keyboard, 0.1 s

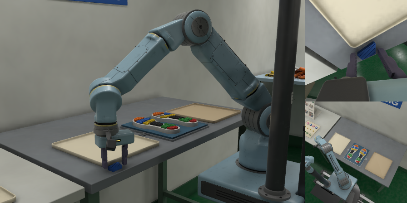R -128 360 880, 0 100 0, 88 0 47, 48. Base. Camera 382, 0 20 98, 100 0 0

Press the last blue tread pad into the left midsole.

> x15
